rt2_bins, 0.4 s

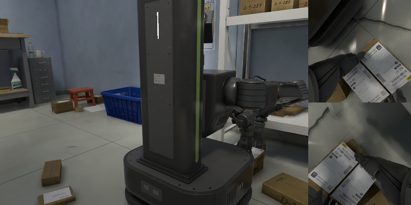R 476 -88 143, -74 2 -67, 67 -2 -74, 29, tips 57 74 72, 28 112 90, 5 119 95, -18 112 92, -39 95 78. L 427 -85 144, 74 -5 -68, 67 -5 74, 27, tips 58 -73 73, 27 -109 92, 5 -116 98, -18 -110 93, -38 -91 82. Base. Camera -725 -495 673, 71 66 -22, 68 -74 -3

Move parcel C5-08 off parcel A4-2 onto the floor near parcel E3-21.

0 126 128 128 128 128 128 241 125 130 127 127 121 133 128 119 134 129 122 132 129 123 131 130 128 128 128 128 128 220 125 126 127 128 132 130 128 131 129 129 131 131 128 126 127 128 128 128
